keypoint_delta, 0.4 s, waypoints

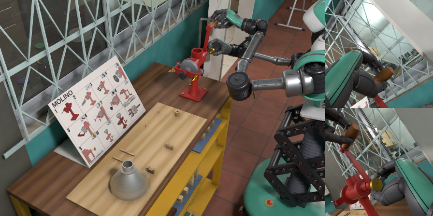R 251 837 1536, -59 1 -81, -71 -49 51, 24, tips 15 26 124, 23 66 125, 6 64 125, -10 43 56, -22 42 51. L 252 686 1537, -80 52 30, 45 85 -29, 22, tips 16 -27 124, 24 -64 125, 7 -64 125, -10 -43 56, -22 -42 51. Base. Camera 1024, 0 62 79, 100 0 0

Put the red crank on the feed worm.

R471497509509493498525511480t502519495i499489497m500493498r500499500l501499501 L500500500493487503506512495t501470488i497514495m498513494r500501500l501501501 B500500500
